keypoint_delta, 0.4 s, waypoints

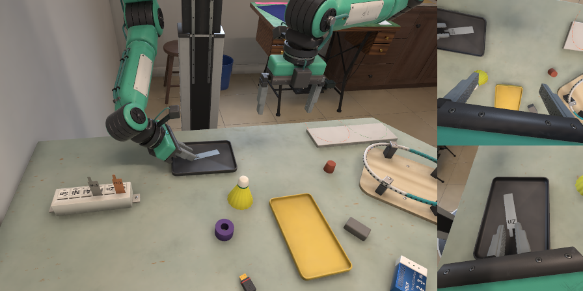R -50 536 560, 65 70 28, 40 0 -92, 17. L 179 352 542, 0 100 0, 99 0 15, 110. Base. Camera 557, 4 66 75, 100 -6 0

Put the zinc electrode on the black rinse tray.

R500496500493500514506500485 L500500500500500500500500500 B500500500
